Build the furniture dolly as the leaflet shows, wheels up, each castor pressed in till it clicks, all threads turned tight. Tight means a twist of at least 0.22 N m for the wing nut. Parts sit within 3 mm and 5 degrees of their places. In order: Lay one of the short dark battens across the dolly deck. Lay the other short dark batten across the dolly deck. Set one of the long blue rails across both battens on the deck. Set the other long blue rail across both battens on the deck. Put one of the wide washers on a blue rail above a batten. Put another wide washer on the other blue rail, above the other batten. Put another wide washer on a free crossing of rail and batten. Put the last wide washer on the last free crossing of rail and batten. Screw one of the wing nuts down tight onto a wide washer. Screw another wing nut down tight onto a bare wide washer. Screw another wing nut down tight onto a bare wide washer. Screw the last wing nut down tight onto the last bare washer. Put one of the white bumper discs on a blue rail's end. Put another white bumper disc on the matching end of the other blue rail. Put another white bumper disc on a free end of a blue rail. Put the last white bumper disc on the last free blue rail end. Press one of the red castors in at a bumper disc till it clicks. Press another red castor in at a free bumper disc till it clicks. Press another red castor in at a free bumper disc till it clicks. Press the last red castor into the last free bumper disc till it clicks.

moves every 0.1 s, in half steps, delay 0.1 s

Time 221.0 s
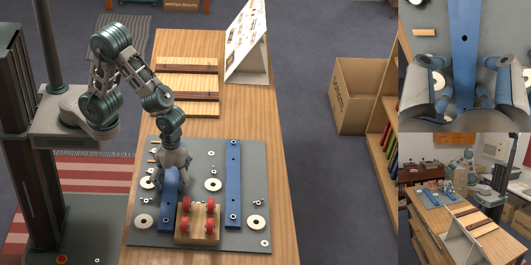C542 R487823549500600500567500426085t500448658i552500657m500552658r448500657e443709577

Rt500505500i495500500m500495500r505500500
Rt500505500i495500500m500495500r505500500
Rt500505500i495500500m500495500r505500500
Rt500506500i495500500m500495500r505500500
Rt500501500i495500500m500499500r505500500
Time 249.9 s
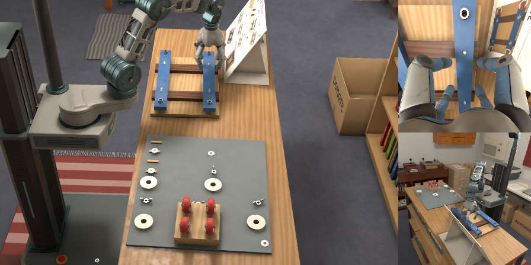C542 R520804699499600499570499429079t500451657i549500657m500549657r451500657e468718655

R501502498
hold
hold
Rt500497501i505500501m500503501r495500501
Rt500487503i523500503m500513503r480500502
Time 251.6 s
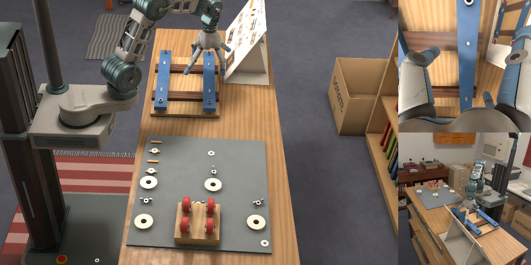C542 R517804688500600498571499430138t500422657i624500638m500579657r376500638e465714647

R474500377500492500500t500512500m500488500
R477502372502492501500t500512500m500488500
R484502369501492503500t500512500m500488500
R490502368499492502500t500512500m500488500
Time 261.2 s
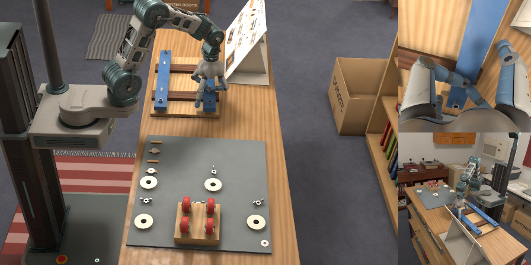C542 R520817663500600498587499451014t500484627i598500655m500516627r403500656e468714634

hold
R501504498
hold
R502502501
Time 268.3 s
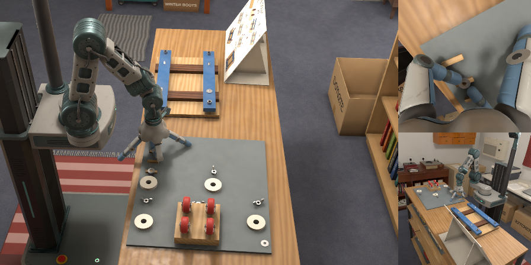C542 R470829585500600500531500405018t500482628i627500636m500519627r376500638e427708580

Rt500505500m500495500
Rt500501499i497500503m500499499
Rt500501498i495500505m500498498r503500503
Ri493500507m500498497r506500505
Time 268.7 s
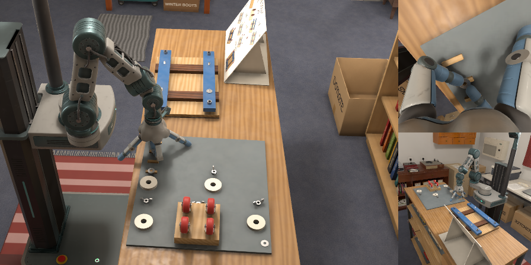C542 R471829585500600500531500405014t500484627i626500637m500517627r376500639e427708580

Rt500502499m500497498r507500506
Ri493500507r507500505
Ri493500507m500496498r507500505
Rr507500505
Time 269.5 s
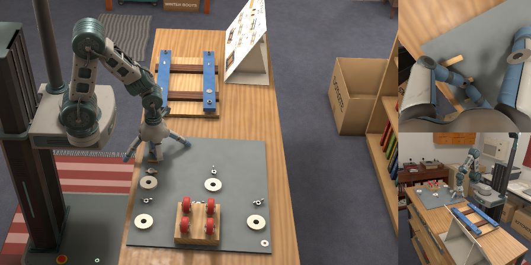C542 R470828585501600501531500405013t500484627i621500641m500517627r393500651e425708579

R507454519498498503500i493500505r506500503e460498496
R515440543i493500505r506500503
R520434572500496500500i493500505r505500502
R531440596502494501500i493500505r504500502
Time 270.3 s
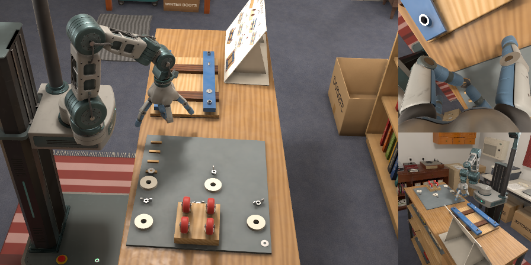C542 R478808619500600500536500407013t500484628i604500653m500516627r403500656e427707586

R514502627502492501500i495500503
R511502628501492498500
R506498627501494498500
R504496628503494499500
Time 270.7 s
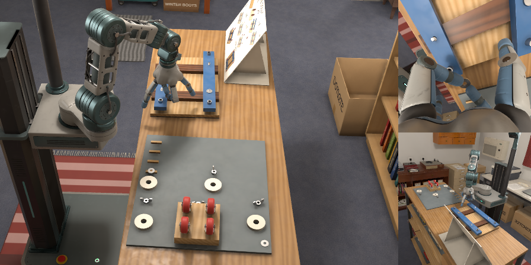C542 R481808646500600500541500409013t500484628i599500655m500516627r403500656e439709600

R500494626503492499500
R498494627501492498500
R493492626501494498500
R490490627503494499500
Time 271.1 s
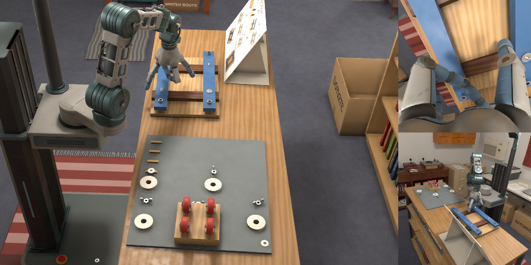C542 R480806674500600500546500411013t500484628i599500656m500516627r403500656e447712617

R484488625503492499500
R481486623501492498500e517524585
R478486616501494498500e512526581
R478488605501494498500
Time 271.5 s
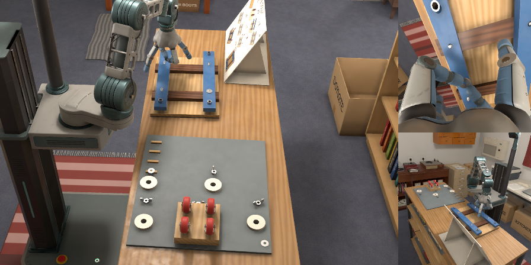C542 R476803700500600500550500414013t500484628i599500656m500516627r403500656e451717636

R482492576
R487496546
R494498520502498501500
hold
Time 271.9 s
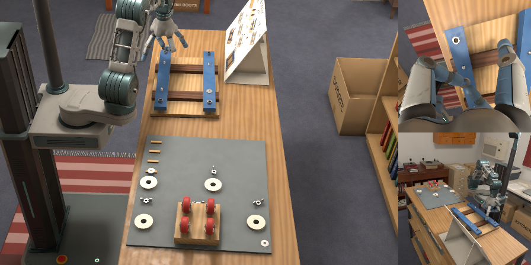C542 R473801712501600500552500415013t500484628i599500656m500516627r403500656e452719645

hold
hold
hold
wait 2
R500516500501500498500
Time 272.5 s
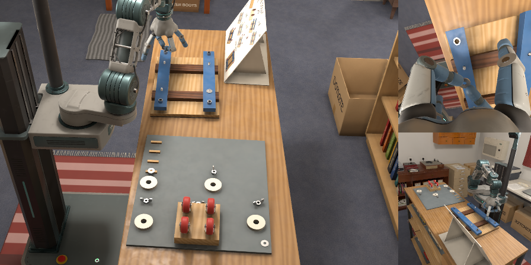C542 R473801712500600501552501415013t500484628i599500656m500516627r403500656e452719644

R498534499
R498554499
R498566499500502500500
R498560499
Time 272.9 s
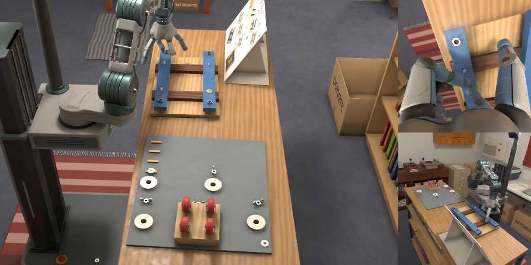C542 R473809711501600501552500415013t500484628i599500656m500516627r403500656e452721647

R498544499
R499524497
hold
R501504498
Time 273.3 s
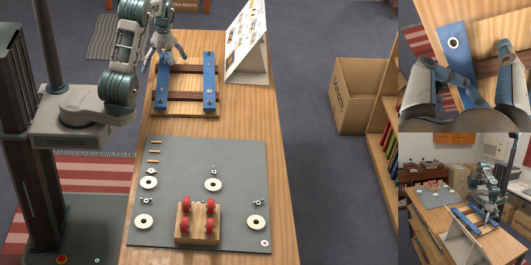C542 R473817711501600501552500414013t500484628i599500656m500516627r403500656e453723648

R502502501
hold
R501502503
R499504502
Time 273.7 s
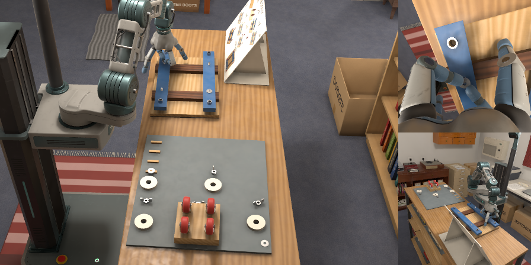C542 R473817711501600501552500414013t500484628i599500656m500516627r403500656e453723648

R497504501
hold
R498502499
R499502497
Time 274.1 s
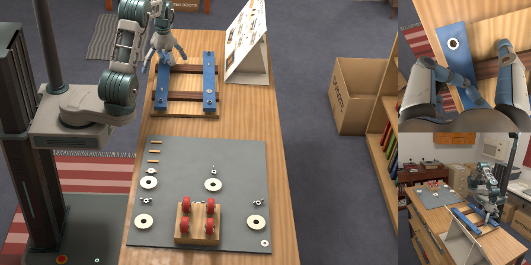C542 R473817712501600501552500414013t500484628i599500656m500516627r403500656e453723648

hold
R501502498
R503504499
R503504502
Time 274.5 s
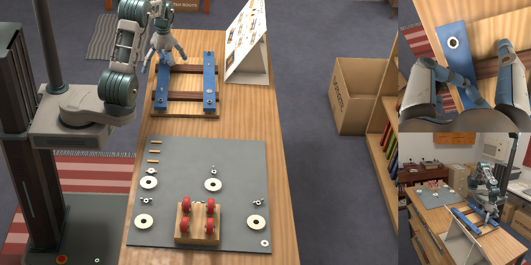C542 R473817711501600501552500414013t500484628i599500656m500516627r403500656e453723648

R501502503
hold
R497502501
hold
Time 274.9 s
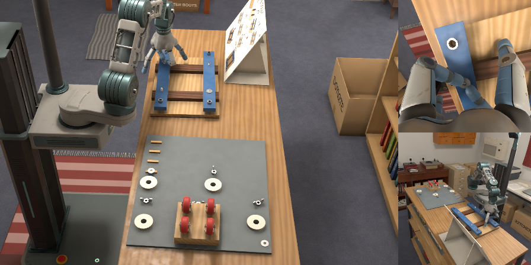C542 R473817712501600501552500414013t500484628i599500656m500516627r403500656e453723648

R498504499
hold
R501504498
R501504498
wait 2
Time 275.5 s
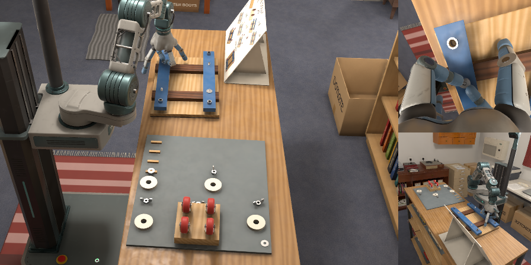C542 R473818711501600501552500414013t500484628i599500656m500516627r403500656e453723648

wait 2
R500508500t500501499m500498498
R500512500t500499500m500499500
R500512500t500498500m500502500
Rt500496500m500505500
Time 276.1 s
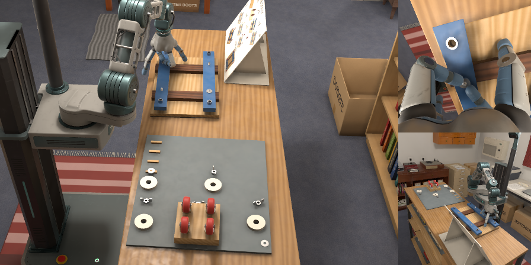C542 R473819711501600501552500414014t500483628i599500656m500516627r403500656e453724649

R500504500t500493500i507500496m500507500r492500496
Ri514500492r485500491
Ri518500488r482500489
Rt500499500i516500488r486500490
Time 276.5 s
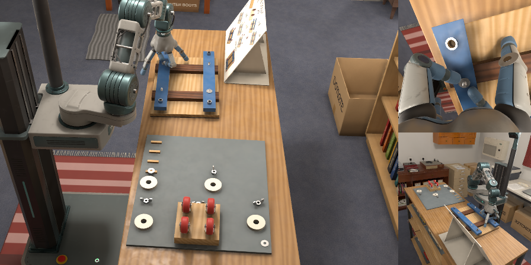C542 R473820711501600501552500414027t500476628i611500649m500523627r390500649e453724649

Ri511500491r488500491
Rr491500493
R500500500i504500496r494500495
R500490500r497500497
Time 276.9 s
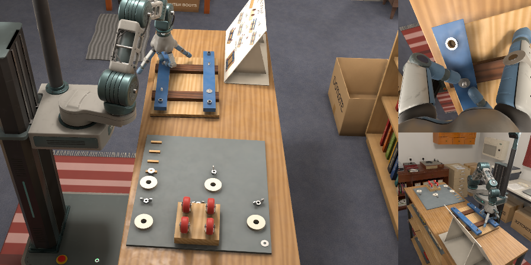C542 R473820711501600501552500414028t500476628i622500640m500523627r377500639e453724649

R498476499i502500498
R490460489
R480448475
R468448458
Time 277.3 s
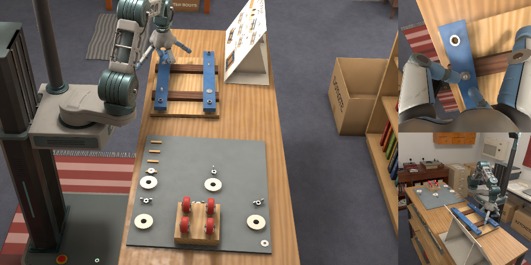C542 R471811709501600501552501414028t500476628i624500638m500523627r376500638e451720644

R461456446
R465468454
R478482472
R490494486
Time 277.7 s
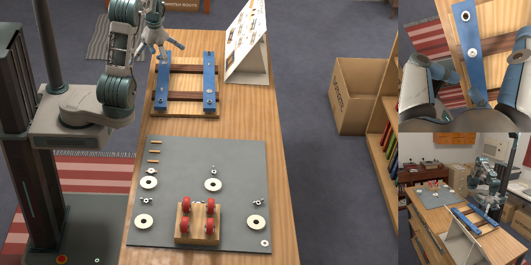C542 R464804700501600502552501414028t500476628i624500638m500523627r376500638e446714634

hold
hold
hold
hold
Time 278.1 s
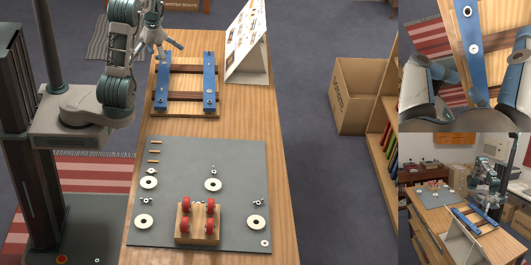C542 R464803699501600501552500414028t500476628i624500638m500523627r376500638e446714633

B497500500
B487500500
B472500500
R494500501 B459500500
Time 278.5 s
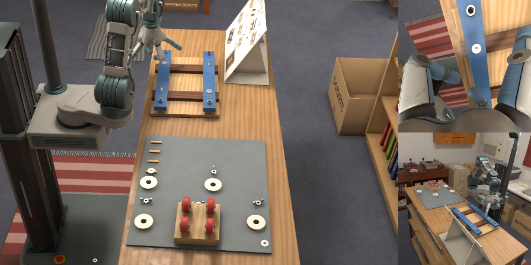C542 R458804699501600501552501414028t500476628i624500638m500523627r376500638e440714633

B450500500
B444500500
B441500500
B443500500
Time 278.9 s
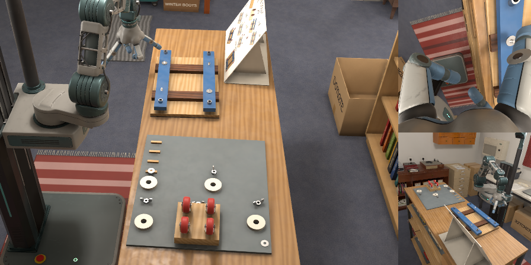C542 R434803700501600501552500414028t500476628i624500638m500523627r376500638e416714634

B449500500
B458500500
B469500500
B483500500
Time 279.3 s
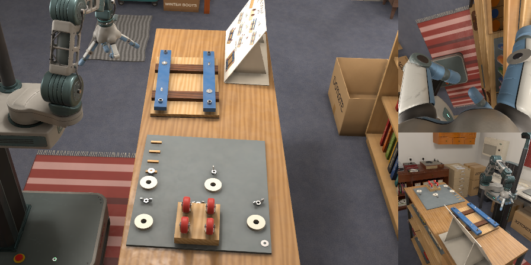C542 R414803700501600501552500414028t500476628i624500638m500523627r376500638e397714634

R503504499500500500500 B495500498
B501500493
B501500485
B500500476
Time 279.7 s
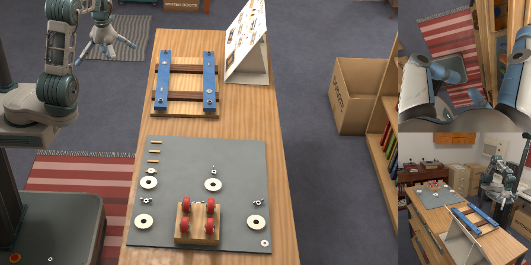C542 R415804699501600501550500413028t500476628i624500638m500523627r376500638e396714633

R501500498 B500500468
B500500460
B500500454
B500500448
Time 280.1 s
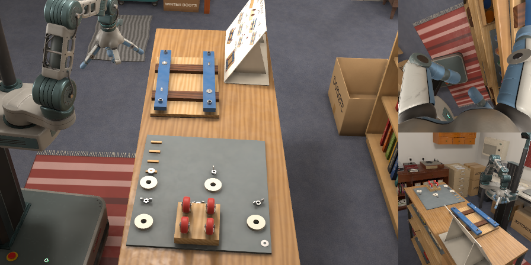C542 R424803689501600501539500408028t500476628i624500638m500523627r376500638e398714626

B500500442
R501504498 B500500436
B500500432
B500500428
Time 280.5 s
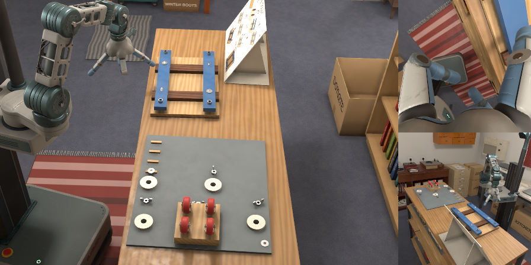C542 R436803670502600501521500402028t500476628i624500638m500523627r376500638e398714613

B500500424
B500500421
B500500419
B500500418
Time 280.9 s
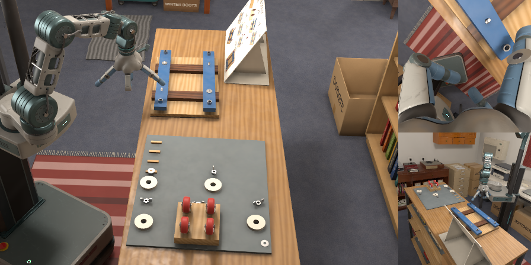C542 R445803644502600500497500400028t500476628i624500638m500523627r376500638e395714598

B500500418
B500500418
B500500419
B500500422
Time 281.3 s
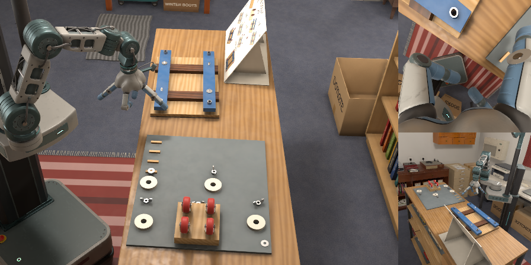C542 R448803616502600500472500404028t500476628i624500638m500523627r376500638e388714584

B500500425
B500500428
B500500432
B500500438
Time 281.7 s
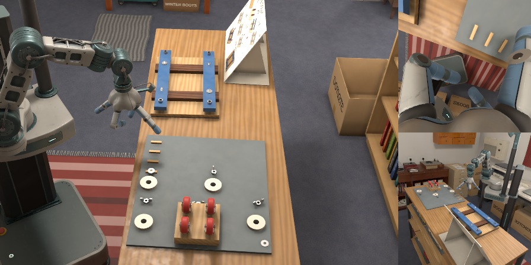C542 R445803591502600500452500412028t500476628i624500638m500523627r376500638e379714573

B500500444
B500500450
B500500457
B500500464
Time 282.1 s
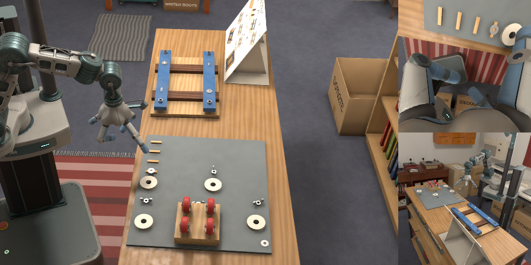C542 R439803574501600499439500421028t500476628i624500638m500523627r376500638e371714566

B500500471
B500500478
R501502503 B500500487
B501500495
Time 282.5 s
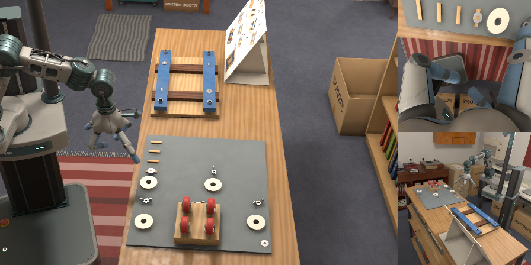C542 R436803566501600499433500426028t500476628i624500638m500523627r376500638e367714564

B507500499
B519500501
B532500501
B544500501
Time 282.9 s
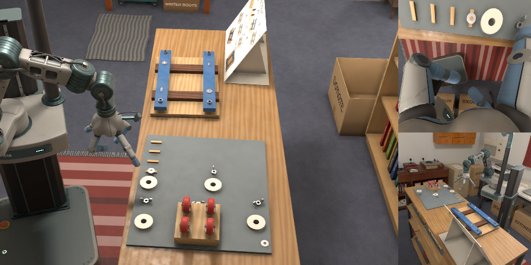C542 R438803559501600499433500426028t500476628i624500638m500523627r376500638e369714557

B553500500
B558500500
B559500500
B557500501
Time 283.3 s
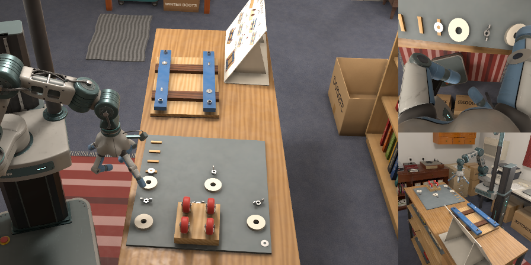C542 R445804535501600499433500426028t500476628i624500638m500523627r376500638e376714533

B551500501
B541500500
B529500500
B515500500
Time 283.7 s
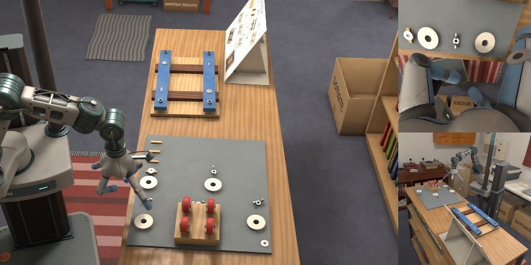C542 R450804517501600499433500426028t500476628i624500638m500523627r376500638e381714515

B504500502
B501500508
B503500517
B506501525
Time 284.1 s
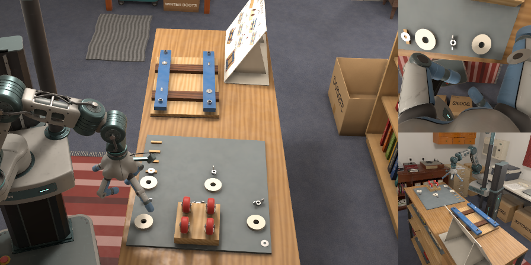C542 R451803518501600499435500424028t500476628i624500638m500523627r376500638e383714514

R502502501 B508501533
B510501539
B511501546
B513501552
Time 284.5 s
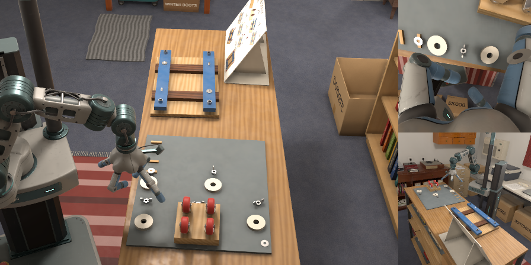C542 R458803527502600499444500417028t500476628i624500638m500523627r376500638e391714515

B514501558
B516501563
B517501567
B518502572
